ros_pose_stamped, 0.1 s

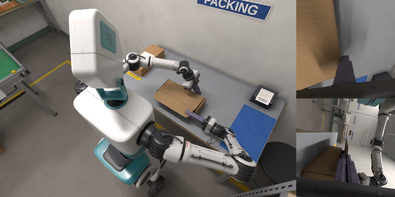R 379 -195 98, 2 100 0, -5 0 100, 2. L 566 -176 78, 19 -42 -89, 98 5 19, 0. Base. Camera -110 -385 976, 40 43 -81, 62 -78 -10
right_pose: {position: {x: 0.3792, y: -0.1954, z: 0.0983}, orientation: {x: -0.010, y: 0.706, z: 0.708, w: 0.027}}
right_gripper: {position: 0.0019}
left_pose: {position: {x: 0.5663, y: -0.1763, z: 0.0779}, orientation: {x: 0.683, y: 0.691, z: -0.085, w: 0.224}}
left_gripper: {position: 0.0000}
base: {forward: 0.0000, left: 0.0000, turn_left: 0.000}

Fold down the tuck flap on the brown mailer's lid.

right_pose: {position: {x: 0.3845, y: -0.1962, z: 0.0923}, orientation: {x: -0.122, y: 0.697, z: 0.691, w: 0.145}}
right_gripper: {position: 0.0000}
left_pose: {position: {x: 0.5658, y: -0.1764, z: 0.0771}, orientation: {x: 0.683, y: 0.691, z: -0.085, w: 0.223}}
